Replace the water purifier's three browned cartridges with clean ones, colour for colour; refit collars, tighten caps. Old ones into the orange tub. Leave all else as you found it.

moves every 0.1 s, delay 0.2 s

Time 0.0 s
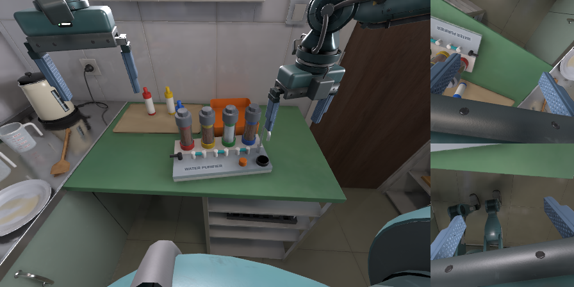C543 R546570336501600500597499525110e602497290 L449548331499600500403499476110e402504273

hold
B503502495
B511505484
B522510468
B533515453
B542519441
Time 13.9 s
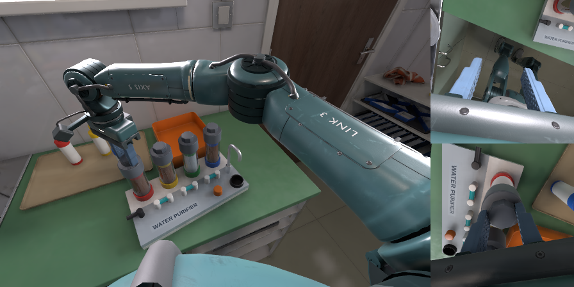C543 R444597333500600500409500541036e517538317 L418548279500600500586500551056e373513222

R500500500501444501500
R500500501500445501500
R500500500500444501500
R499500500500444501500
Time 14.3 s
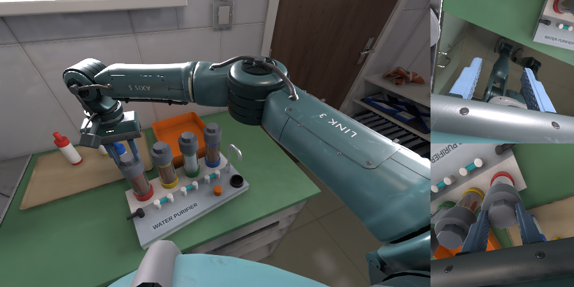C543 R444596333500600500408500460036e517539317 L418548280500600500586500551056e373513222

R499500500500444501500
R499500500500445501500
R499500500500445501500
R499500500500444501500
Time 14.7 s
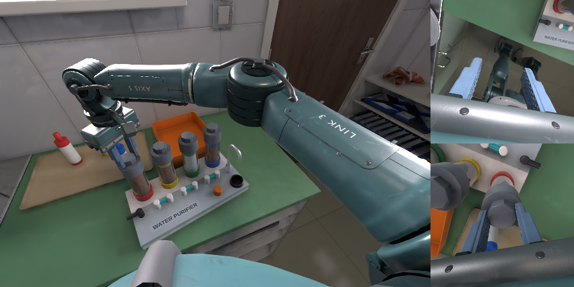C543 R444596333501600500467500405036e517539317 L418548279500600500586500551056e373513222

R499500500500444501500
R499500500500444501500
R499500500500444501500
R499500500499444501500
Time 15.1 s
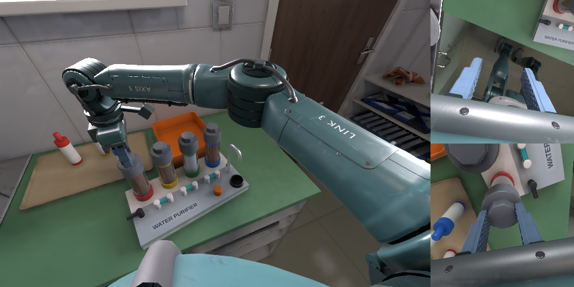C543 R444596333500600501547500412036e517540317 L418548280500600500586500551056e373513222

R499500499499444501500
R500500499500445501500
R500500499500445501500
R500500499500444501500
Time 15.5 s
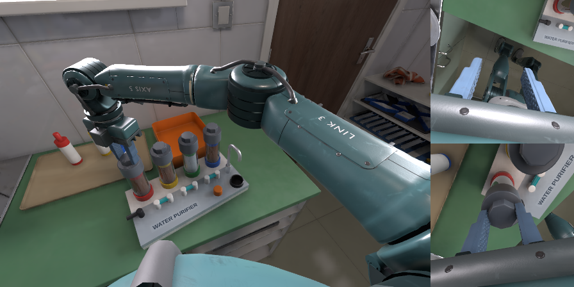C543 R444596333500600500597500476036e517540317 L418548279500600500586500551056e373513222

R500500499500444501500
R500500499500444501500
R500500499500444501500
R500500499500448500500
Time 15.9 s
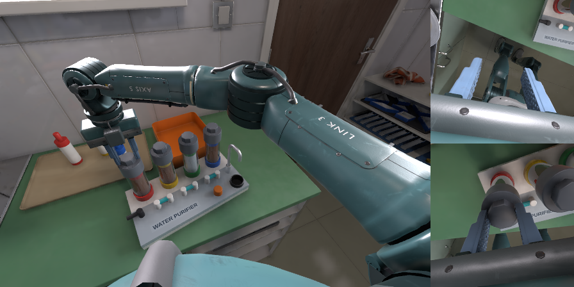C543 R444596333500600500584500555036e517541317 L418548279500600500586500551056e373513222

R500500499500467500500
hold
hold
hold
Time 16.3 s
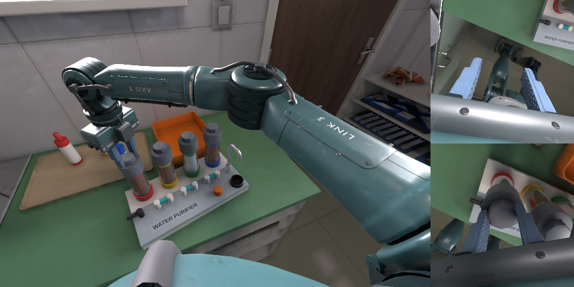C543 R444596333500600501538500592036e517541317 L418548279500600500586500551056e373513222

R501500500499500500510
R501500500499500500509
hold
R500500500
R500501500500512500500
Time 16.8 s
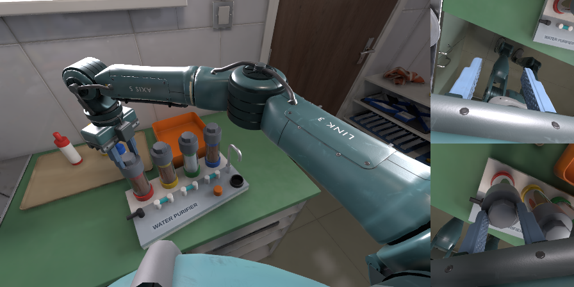C543 R444596333500600500538500593045e517541318 L418548280500600500586500551056e373513222

R500501500500534500500
R500500500500549500500
R500499500500554500500
R500500500500554500500
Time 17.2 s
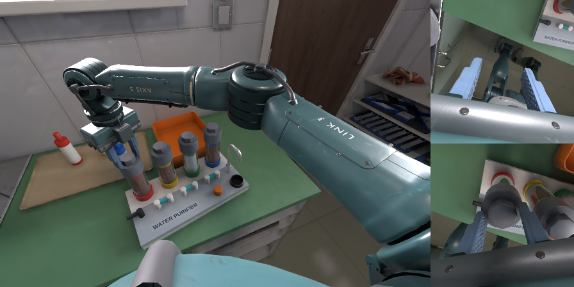C543 R444596333500600500558500582045e517541318 L418548280500600500586500551056e373513222

R500500500500554500500
R500500500500554500500
R500500500499555500500
R500500500499555500500
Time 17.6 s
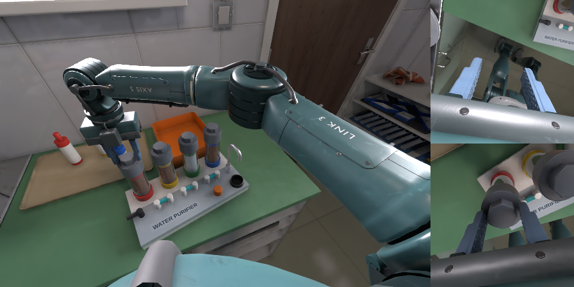C543 R444596333500600500599500515045e517541318 L418548280500600500586500551056e373513222

R500500500500554500500
R500500500500554500500
R500500500500554500500
R500500500500554500500
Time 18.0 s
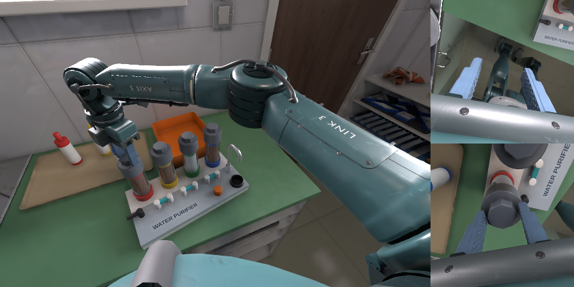C543 R444596333500600500579500439045e517540318 L418548279500600500586500551056e373513222

R499500500499554500500
R500500500499555500500
R500500500500555500500
R500500500500554499500
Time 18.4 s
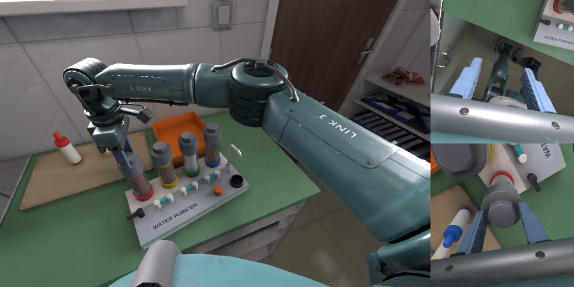C543 R444596333499600500511500401045e517540318 L418548280500600500586500551056e373513222

R500501500499554500500
R500501500500554500500
R501500501500555500500
R500499500500555500500
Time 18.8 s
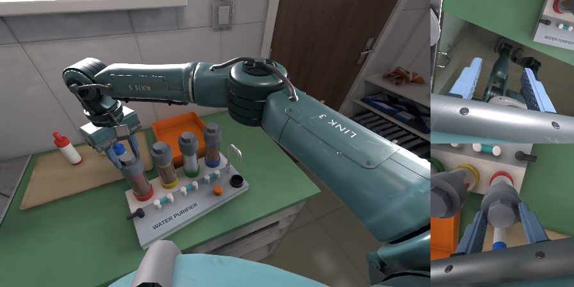C543 R444596333499600500435500424045e517539318 L418548280500600500586500551056e373513222

R500500500499554500500
R499500499499554500500
R500500500500554499500
R500500500500554499500
